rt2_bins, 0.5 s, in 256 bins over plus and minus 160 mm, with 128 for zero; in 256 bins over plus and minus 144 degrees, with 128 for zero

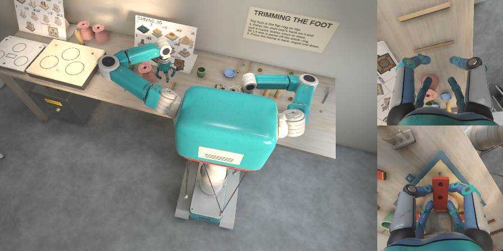R 293 -85 99, 0 0 -100, 8 100 1, 37, tips 0 -25 122, 26 0 123, 0 26 123, -25 0 122. L 353 375 185, 0 1 -100, -89 -45 0, 53, tips 0 33 123, 33 0 123, 0 -33 123, -33 0 123. Base. Camera -581 40 1256, 51 11 -86, 21 -98 0

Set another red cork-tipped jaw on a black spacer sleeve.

0 127 129 110 128 128 128 210 128 128 128 128 128 128 128 128 128 128 128 128 128 128 128 128 128 128 148 128 128 128 128 128 128 128 128 128 128 128 128 128 128 128
